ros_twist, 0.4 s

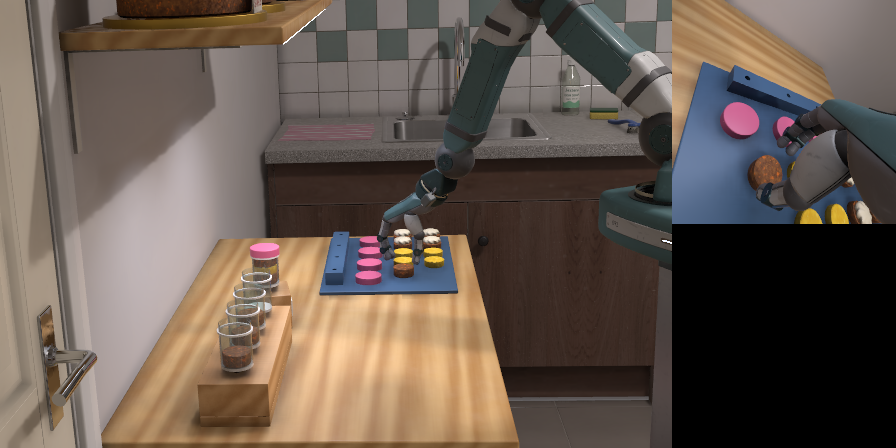R 326 -459 51, 0 0 -100, 48 -88 0, 48, tips 15 15 124, 21 78 125, 4 79 125. Base. Camera 1238 1236 643, -40 -88 -26, -91 42 -3

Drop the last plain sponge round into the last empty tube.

twist: {linear: {x: 0.000, y: -0.001, z: -0.003}, angular: {x: 0.00, y: 0.00, z: 0.00}}
gripper: {position: 0.048}
thumb: {thumb_x: 0.000, thumb_y: 0.000, thumb_z: 0.000}
index: {index_x: 0.000, index_y: 0.000, index_z: 0.000}
middle: {middle_x: 0.000, middle_y: 0.000, middle_z: 0.000}
cmd_vel: {linear: {x: 0.000, y: 0.000}, angular: {z: 0.000}}
